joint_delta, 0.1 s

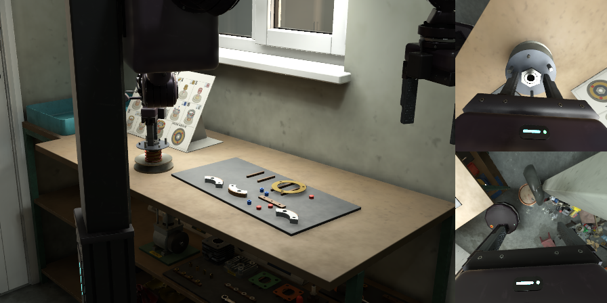R joints 147 4 125 116 31 36 148, 343 -494 1227, 0 0 -100, 0 -100 0, 110. L joints 2 7 79 80 15 -87 62, 135 633 897, 0 0 -100, 40 92 0, 52. Torso joints 939. Base. Camera -236 -1201 1466, 31 90 -31, 94 -33 0

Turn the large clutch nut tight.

L499500500501500499500460 B500500500
